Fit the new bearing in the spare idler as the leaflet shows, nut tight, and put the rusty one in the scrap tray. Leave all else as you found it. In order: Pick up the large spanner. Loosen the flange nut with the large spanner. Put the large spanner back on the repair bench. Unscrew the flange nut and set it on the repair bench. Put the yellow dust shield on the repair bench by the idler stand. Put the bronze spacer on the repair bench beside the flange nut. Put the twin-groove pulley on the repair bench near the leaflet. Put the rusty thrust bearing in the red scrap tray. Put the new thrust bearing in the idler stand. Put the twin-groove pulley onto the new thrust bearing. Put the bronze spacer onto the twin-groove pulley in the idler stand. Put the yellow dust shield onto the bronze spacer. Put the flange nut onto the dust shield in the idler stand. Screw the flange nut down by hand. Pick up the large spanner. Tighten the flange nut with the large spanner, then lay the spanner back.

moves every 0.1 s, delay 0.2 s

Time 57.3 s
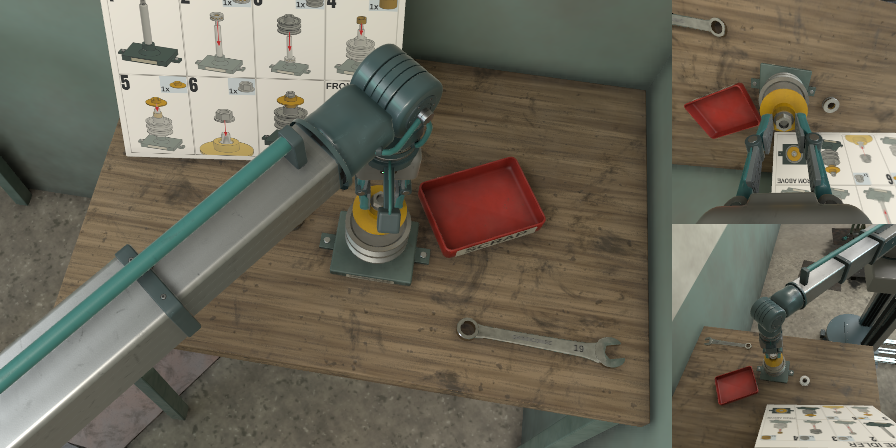C565 R516708358500600500400500499028e498653341

hold
hold
hold
hold
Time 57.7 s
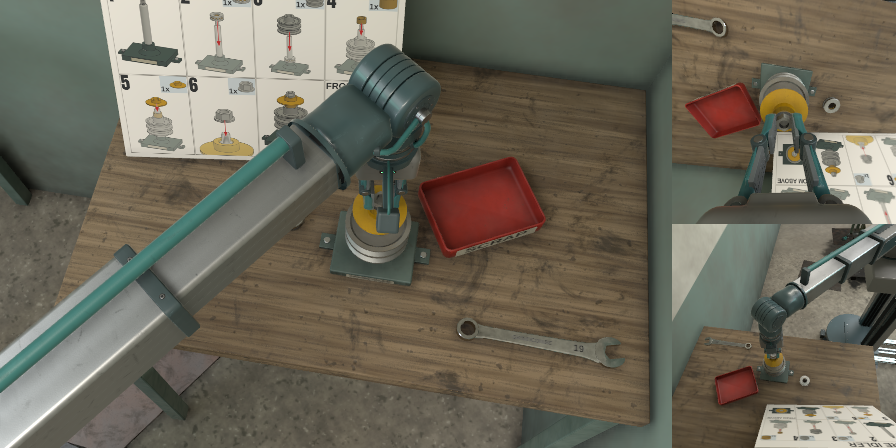C565 R516708358500600500400500499018e497653341

hold
R500500500500477500500
R500500500500454501500
R500500500500436501500
R500500500500430500500
R500500500500429500500
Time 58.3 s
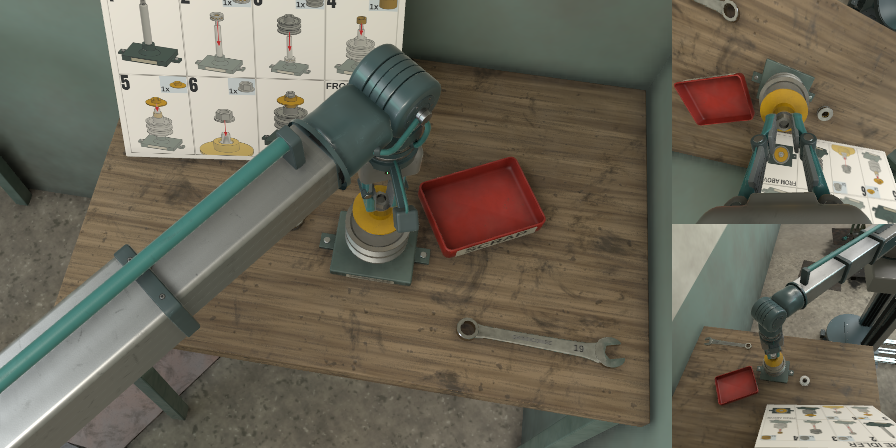C565 R516708358500600500405500469018e497653341

R500499500500428500500
R500499500500428500500
R500499500500428500500
R500499500500428500500
